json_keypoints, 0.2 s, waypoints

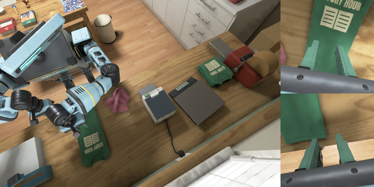R 431 -55 155, 4 6 -100, 9 -99 -6, 34. L 575 80 157, 7 1 -100, 8 -100 0, 34. Base. Camera 840 363 874, -40 10 -91, 39 92 -7
{"right": {"points": [426.1, -62.1, 274.6, 428.6, -28.3, 156.4, 433.5, -81.8, 153.4]}, "left": {"points": [566.3, 79.2, 276.5, 577.5, 53.1, 156.8, 573.1, 106.6, 156.8]}, "base": [0.0, 0.0, 0.000]}

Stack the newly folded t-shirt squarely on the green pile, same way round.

{"right": {"points": [430.5, -48.9, 280.0, 428.7, -21.7, 160.0, 433.6, -75.3, 159.9]}, "left": {"points": [549.8, 106.1, 278.8, 555.7, 80.2, 158.7, 551.3, 133.7, 159.0]}, "base": [-0.1, -0.2, 0.000]}
